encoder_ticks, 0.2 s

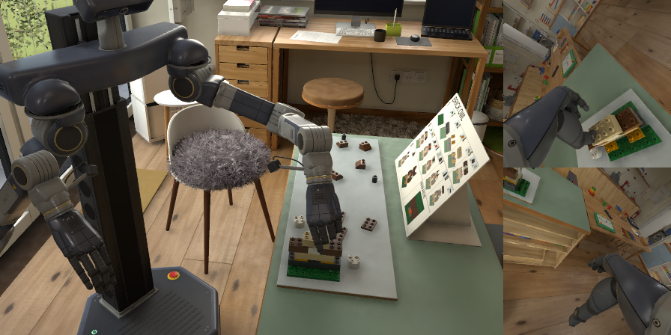R joints 99 47 -63 135 59 -100 11, 331 -330 895, 0 0 -100, 100 1 0, 96, tips 15 -12 123, 21 106 124, 4 106 125, -13 107 122, -28 104 102. L joints 24 72 -65 68 65 -67 -24, 634 79 872, 16 13 -98, -56 83 1, 26, tips 11 -18 124, 15 -74 126, 7 -44 73, -10 -40 66, -21 -39 59. Torso joints 473. Base. Camera 1084 -692 1601, -56 65 -51, 76 65 0
3174,2579,1333,3579,2723,913,2168,96,15,-12,123,21,106,124,4,106,125,-13,107,122,-28,104,102,2320,2864,1311,2822,2792,1283,1779,26,11,-18,124,15,-74,126,7,-44,73,-10,-40,66,-21,-39,59,473,0,0,2048

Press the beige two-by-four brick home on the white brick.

3166,2585,1338,3577,2726,911,2174,96,15,-12,123,21,106,124,4,106,125,-13,107,122,-28,104,102,2328,2847,1312,2821,2795,1293,1768,24,20,-20,126,15,-74,126,7,-44,74,-10,-40,66,-21,-39,59,472,0,0,2048
